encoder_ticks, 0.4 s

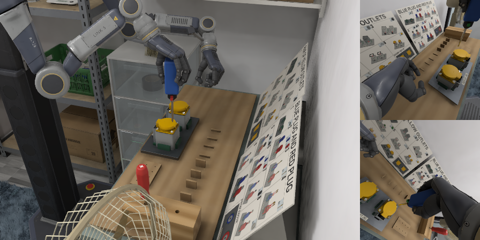R joints -16 24 -22 99 -18 -91 22, 489 -25 277, 6 -19 -98, 99 15 3, 38, tips 16 20 125, 21 71 125, 4 74 125, -13 74 121, -28 67 109. L joints 30 31 -18 55 56 -81 -45, 522 207 143, -27 -42 -87, -84 54 0, 6, tips 18 -32 107, 18 -62 108, 6 -44 74, -10 -40 66, -22 -39 59. Torso joints 766. Base. Camera 817 -887 743, -28 78 -55, 95 33 -1
1864,2321,1793,3173,1845,1013,2294,38,16,20,125,21,71,125,4,74,125,-13,74,121,-28,67,109,2394,2402,1846,2669,2680,1131,1539,6,18,-32,107,18,-62,108,6,-44,74,-10,-40,66,-22,-39,59,766,0,0,2048

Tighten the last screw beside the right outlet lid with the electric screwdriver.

1852,2324,1798,3152,1796,987,2368,23,13,44,119,21,60,123,5,65,122,-12,71,121,-28,67,109,2394,2402,1846,2670,2680,1131,1539,6,18,-32,107,18,-62,108,6,-44,74,-10,-40,66,-22,-39,59,767,0,0,2048
